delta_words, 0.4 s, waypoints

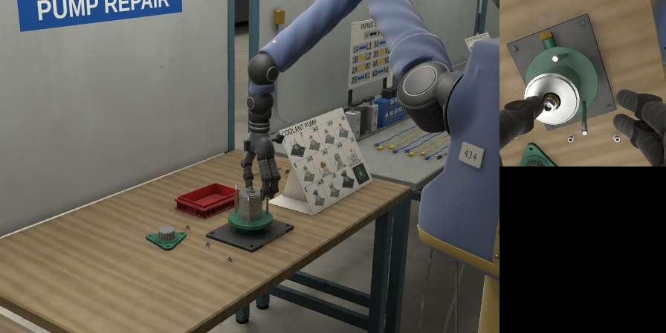R 31 720 1924, -1 100 0, 50 1 -86, 81, tips 0 -56 177, 15 47 178, -15 47 178. Base. Camera 883, 0 32 95, 100 -1 0

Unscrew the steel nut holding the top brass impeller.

R left 18 near 6 ccw 1 close 13t500513499i500501500m500500500 B500500500
